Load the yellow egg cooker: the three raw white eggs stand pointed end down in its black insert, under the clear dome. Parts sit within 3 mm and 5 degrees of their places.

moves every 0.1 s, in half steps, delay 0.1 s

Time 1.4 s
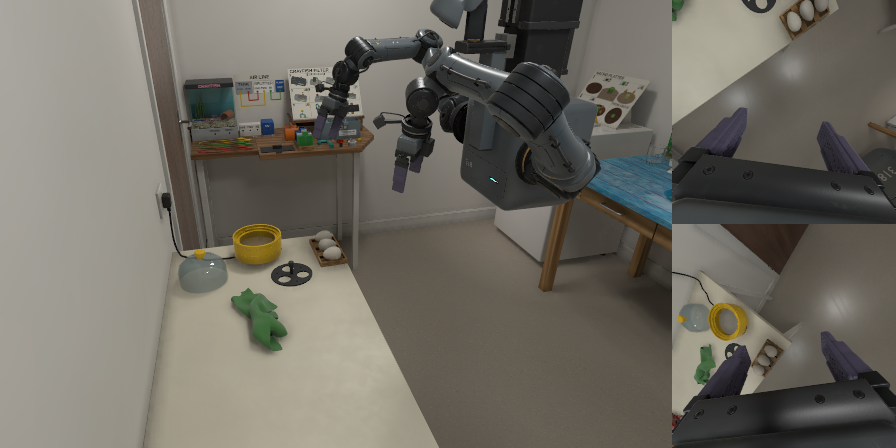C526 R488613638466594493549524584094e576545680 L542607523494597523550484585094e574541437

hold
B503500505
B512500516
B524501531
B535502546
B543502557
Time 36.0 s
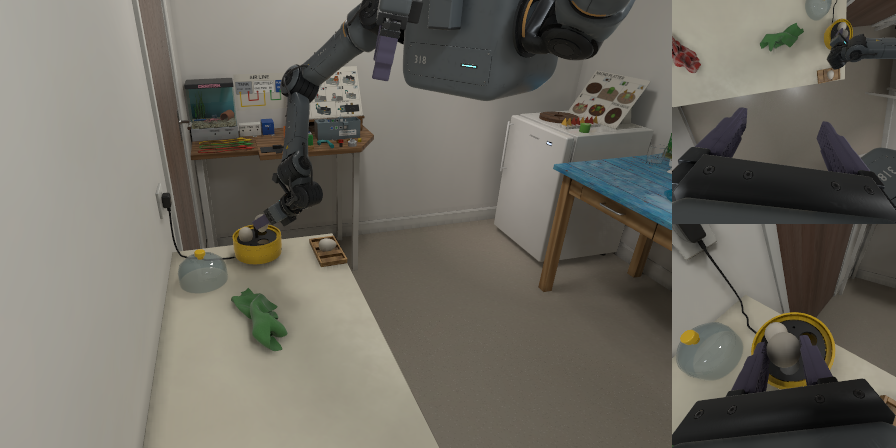C526 R440659571431559542553500585043e472564610 L519534473485597518509484598094e584467409

R500524500
R502536499
R500542500
R499538498
R500532500
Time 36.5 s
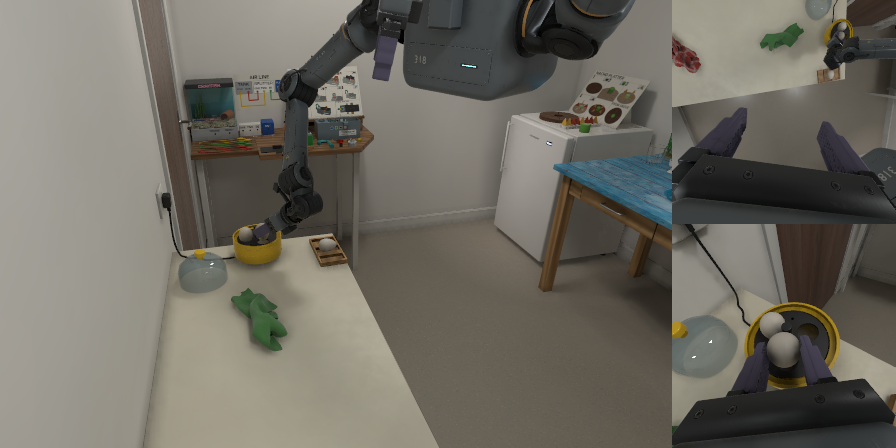C526 R440669571431559542553500585043e470568603 L519534473485597518509484598094e584467409

R500524500
R502516499
R500506500
hold
hold
R500500500500500500504
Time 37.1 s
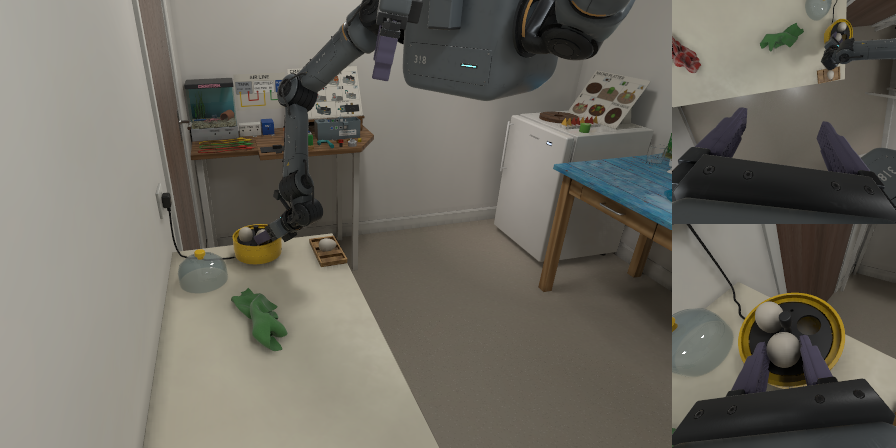C526 R440672571431559542553500585043e470569601 L519534473485597518509484598094e584467409

hold
hold
hold
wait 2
R503496500
R506492498
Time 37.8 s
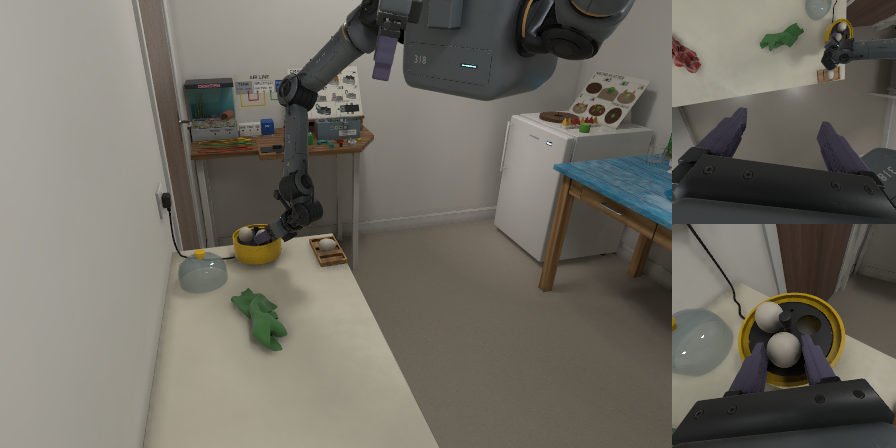C526 R440672571431559542553500585047e470569601 L519534473485597518509484598094e584467409

R512486495500498497500
R521480493498496491500
R530480496496492483500
R538482499497488474500
R545484504494484464500
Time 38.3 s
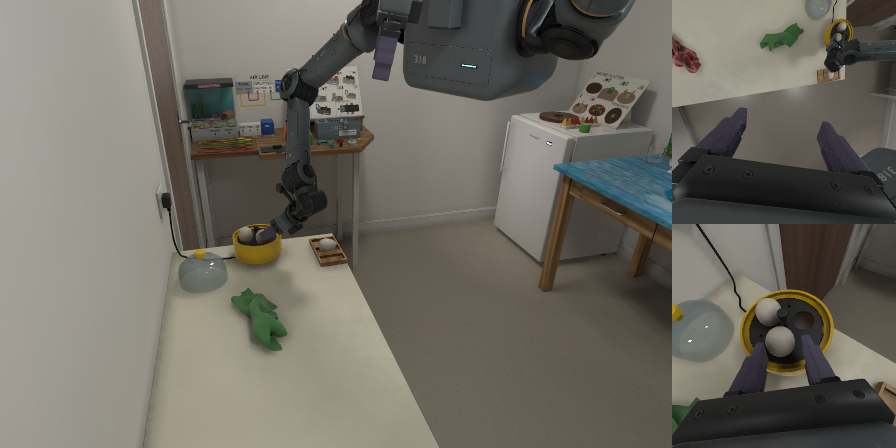C526 R447667570437568537547496588047e472565609 L519534473485597518509484598094e584467409

R552490506492478455500e498456548
R554494510492474450500
R556498508492474447500
R559500511493474444500
R559502511493474444500
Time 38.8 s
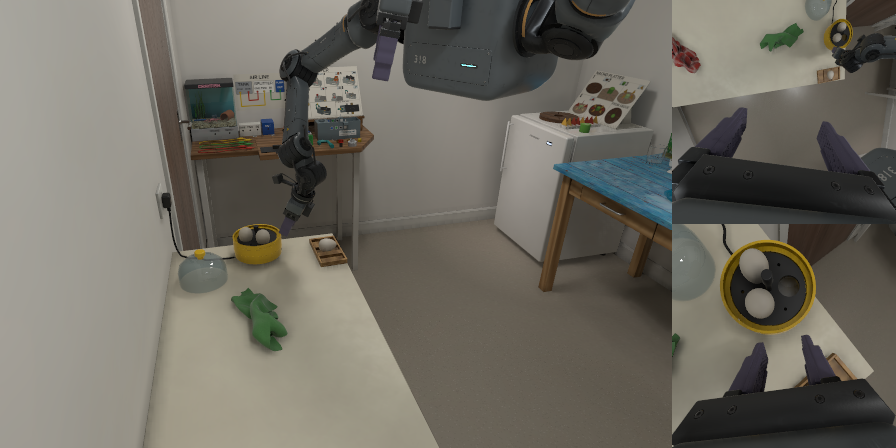C526 R463666572470593520520486597047e470553620 L519534473485597518509483598094e584467409

R559504511493474444500
R560504513493474444500
R559506511491474442500
R556510511491474445500
R552514509492478450500
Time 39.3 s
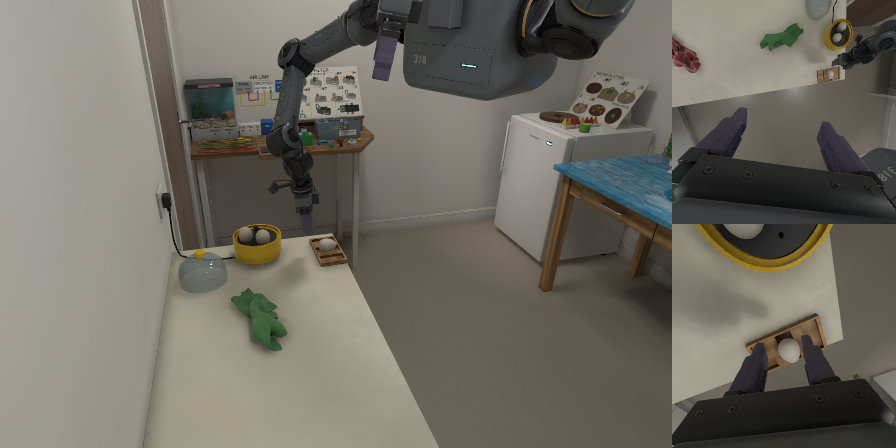C526 R479667576517598511488491599047e469548622 L519534473485597518509484598094e584467409

R547518510494482455500
R535522508496484467500
R525522505498488476500
R514516504499494486500
R507512502
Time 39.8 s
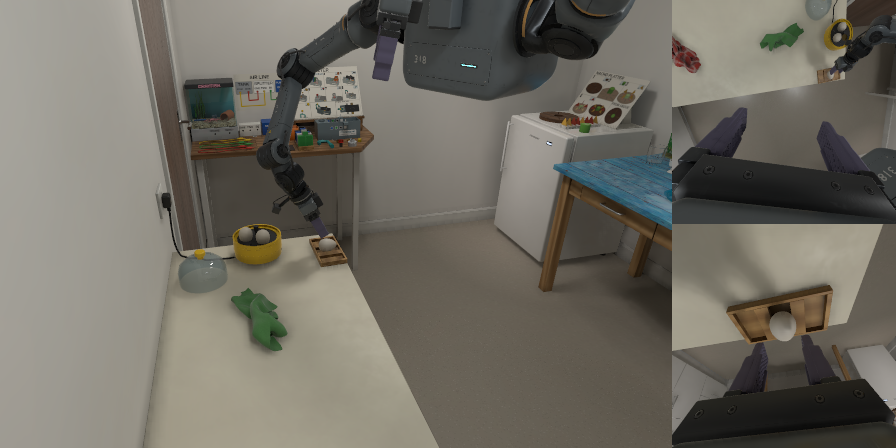C526 R487672577543589511474500596047e469555617 L519534473485597518509484598094e584467409

R503508503502500499500
hold
hold
hold
R500506500
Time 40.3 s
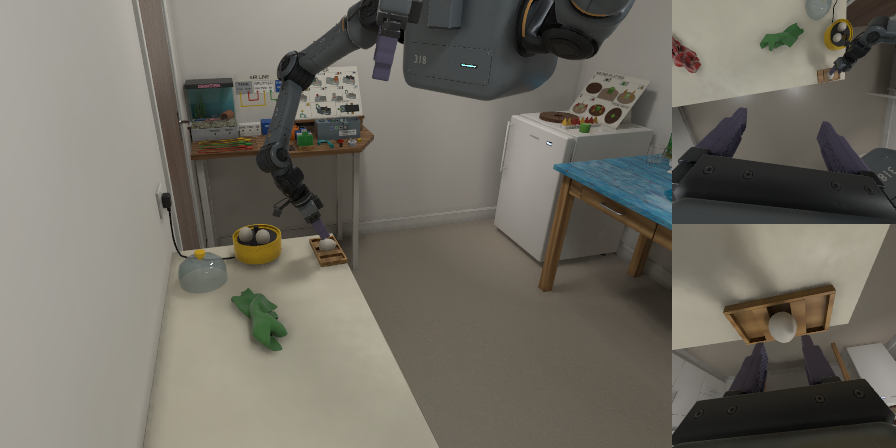C526 R488673578544589512474500596047e469556616 L519534473485597518509484598094e584467409

R500512500
R503520500500498500500
R501526502
R504532502
R505534503
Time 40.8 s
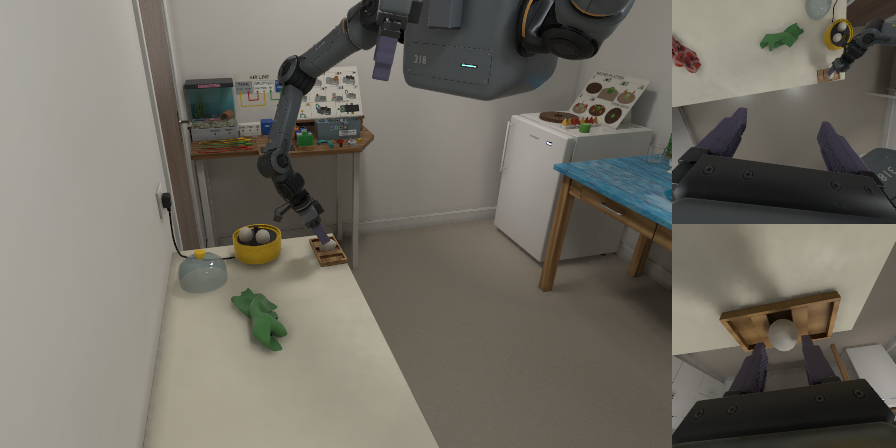C526 R488679578544589512473500596047e470560613 L519534473485597518509484598094e584467409

R504530502
R503524500
R503516500
R503508500
R500504500
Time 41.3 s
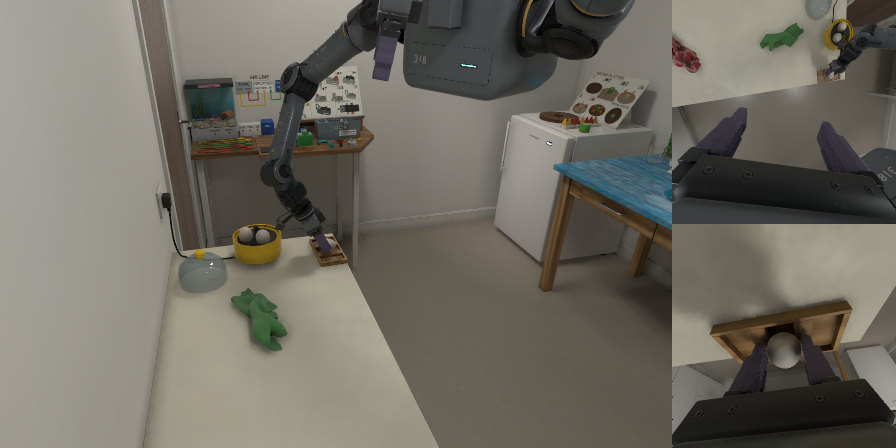C526 R489685578544589512473500596047e471563611 L519534473485597518509484598094e584467409

hold
hold
hold
R500500500500500500497
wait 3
R500500500500500500497
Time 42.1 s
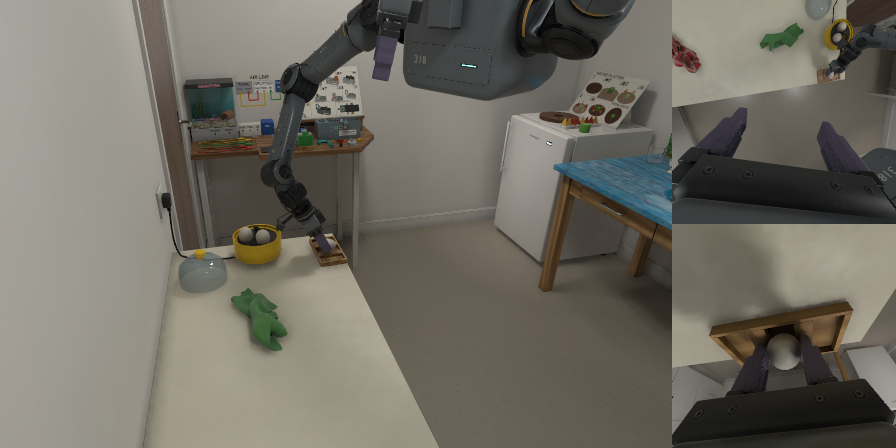C526 R489686578544589512473500596043e471563611 L519534473485597518509484598094e584467409

hold
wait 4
R500492500498500501500
R498484501498498504500
R493474504495498509500
R487464500490496516500
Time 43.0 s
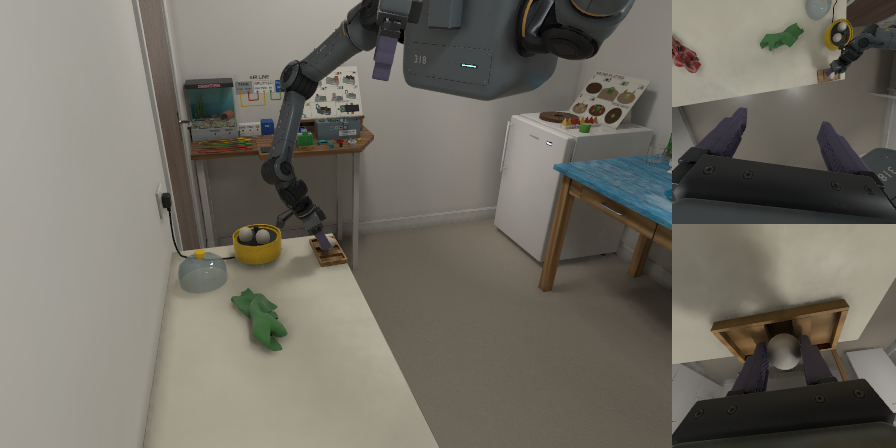C526 R489682578540591511472501596043e471560614 L519534473485597518509484598094e584467409

R475452505486492527500
R464448504481490537500
R450448505474488544500
R440454506469486551500
R433462506469486554500
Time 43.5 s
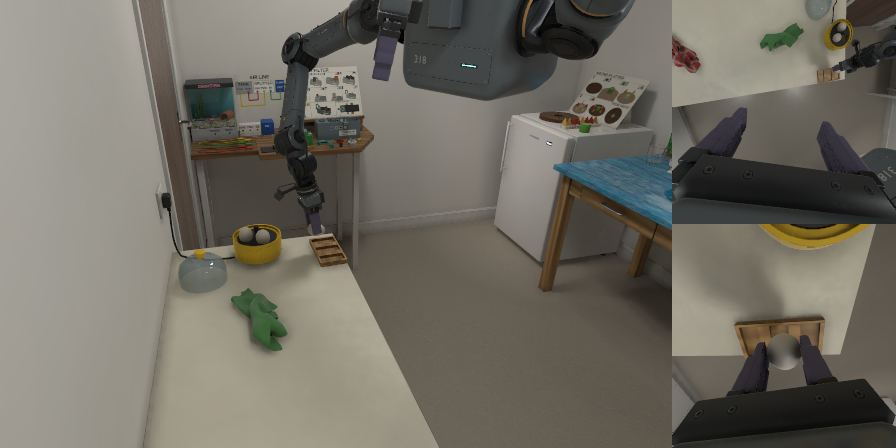C526 R477669580504600493461508592043e473539631 L519534473485597518509483598094e584467409

R425468507469484554500
R421474508468484555500
R418478511468484555500
R418480511469484557500
R416482512469486557500
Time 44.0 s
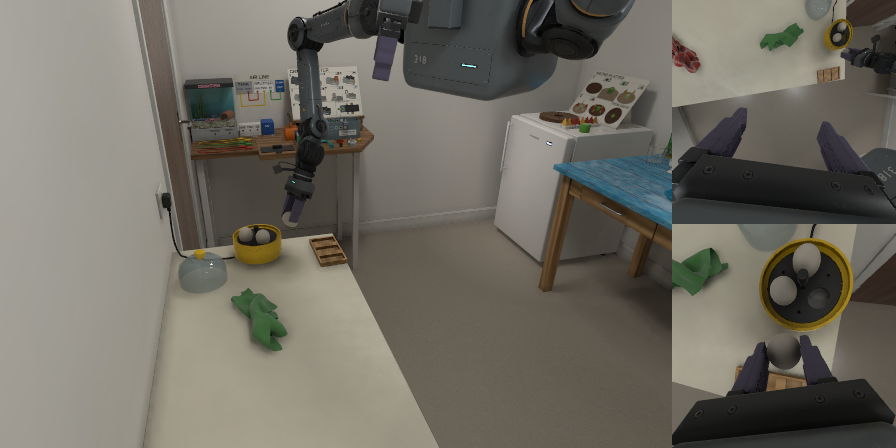C526 R455661582459583463443508582043e477534637 L519534473485597518509483598094e584467409

R422488510469486554500
R430490509473486548500
R445494506478488539500
R460498505481492531500
R476502502488496520500
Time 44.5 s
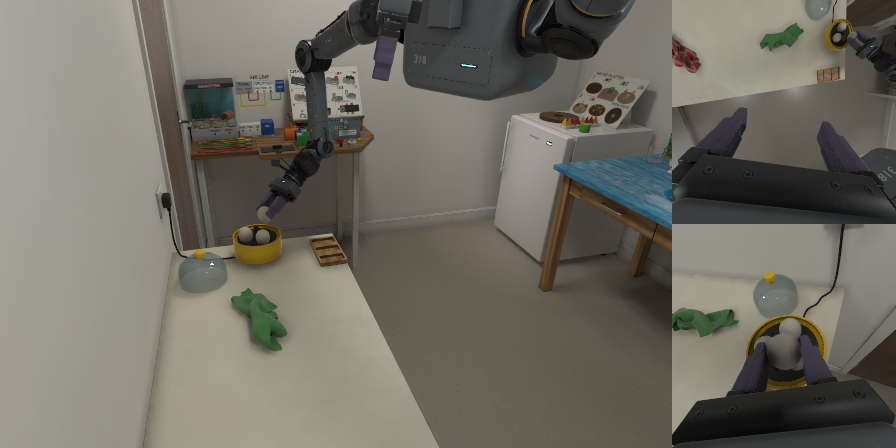C526 R438659584437550441432502574043e483550634 L519534473485597518509484598094e584467409

R487502500496498511500
R493500501498498504500
R498500501498500501500
hold
hold
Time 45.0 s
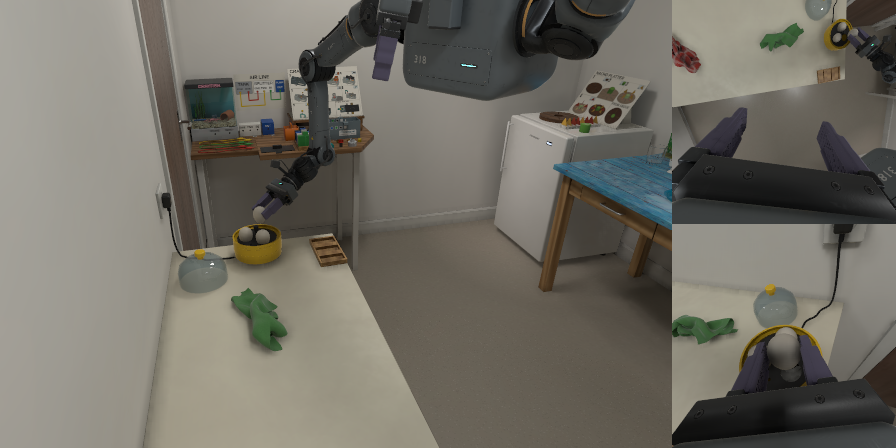C526 R437659584435545439432500573043e484554633 L519534473485597518509484598094e584467409

R500512500503500500500
R500526500
R499536498e505532481
R500542500
R499538498
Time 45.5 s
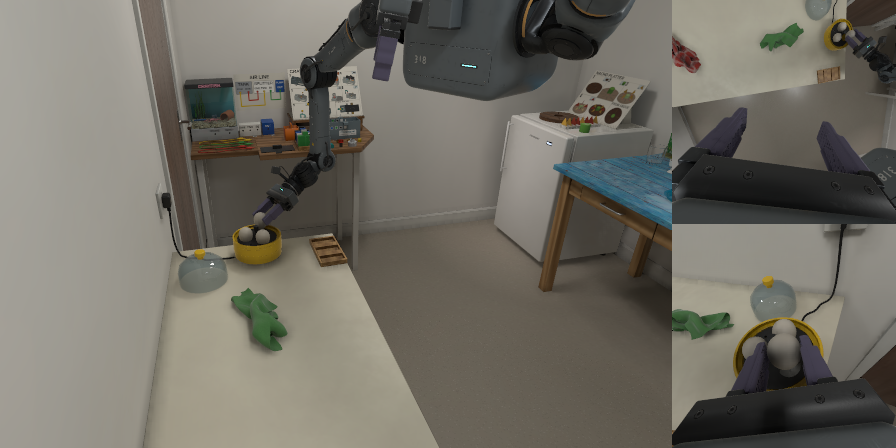C526 R436666584435546439432499573043e486561629 L519534473485597518509484598094e584467409

R501534502
R500524503
R500516500
hold
hold
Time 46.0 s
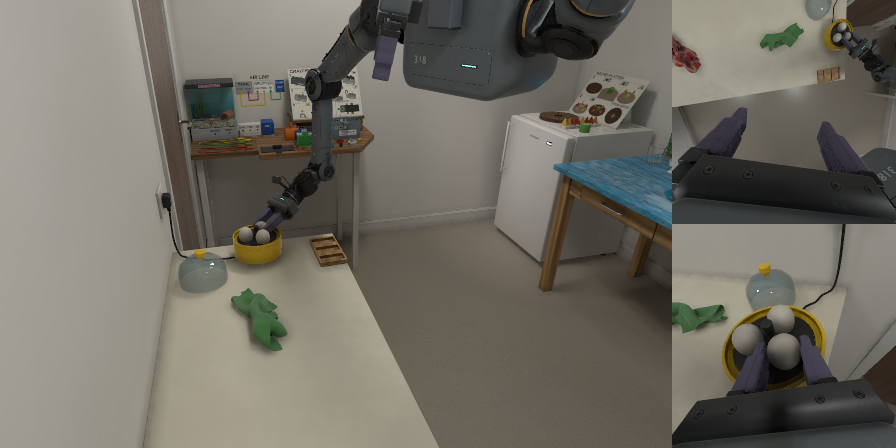C526 R436672584435546440432499573043e489567626 L519534473485597518509484598094e584467409

R500500500502500499500
hold
hold
R500500500500500500504
hold
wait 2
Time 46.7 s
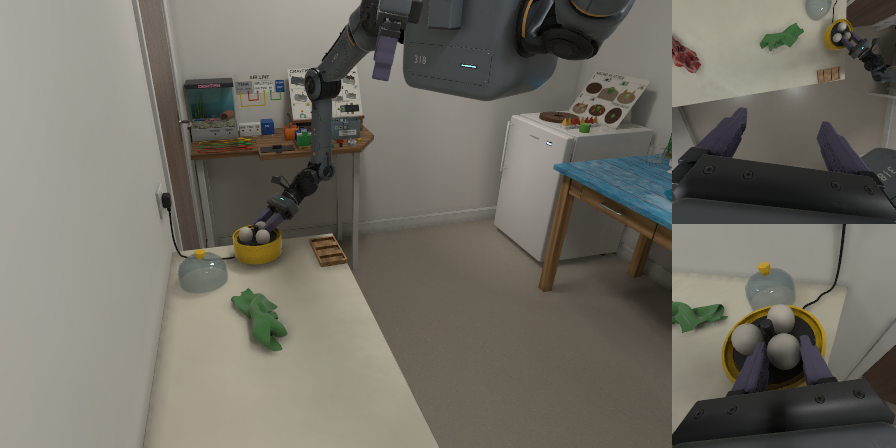C526 R436672584435547440432499573044e488566626 L519534473485597518509484598094e584467409

hold
hold
R503498503500500500506
R507492505
R507482505502500499500
R503474503503502497500
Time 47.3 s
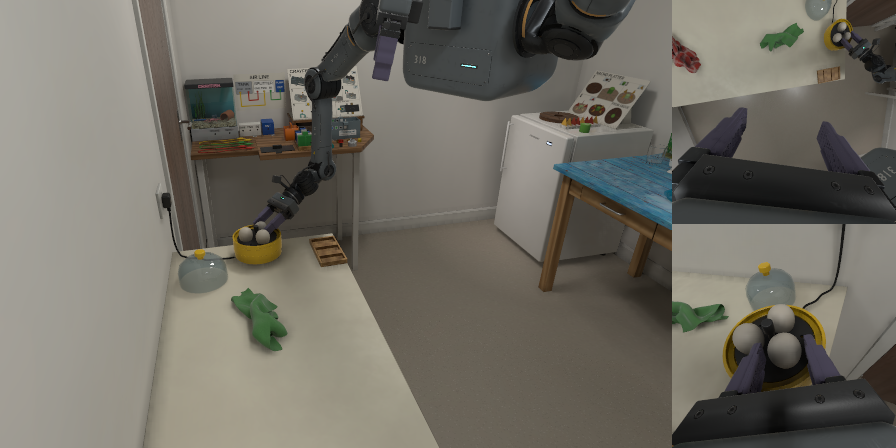C526 R437671585435547440432499573053e487564628 L519534473485597518509484598094e584467409

R496462495505504493500
R489454483507504489500
R470450467510506484500
R459454451515510480500
R448460437515510477500
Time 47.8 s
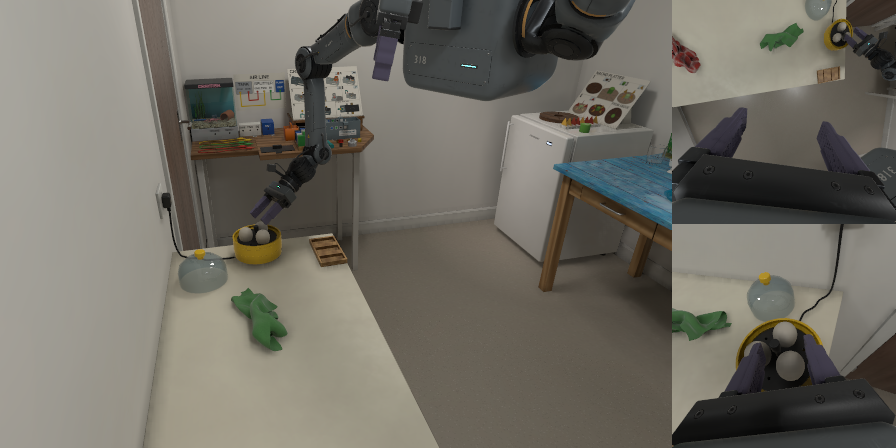C526 R433659580438558447436500577053e478545633 L519534473485597518509484598094e584467409

R442470429515510474500
R435478424518512475500
R434488420518512475500
R435498421517512473500
R436506426518512475500
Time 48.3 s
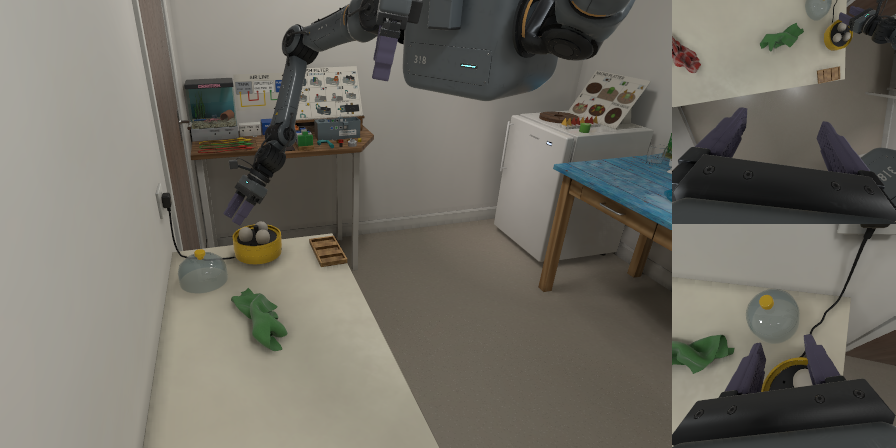C526 R416653559448578464445501583053e470541627 L519534473485597518509484598094e584467409

R443516433515510477500
R453524443512508480500
R464526457510506484500
R476524468508504488500
R486520483
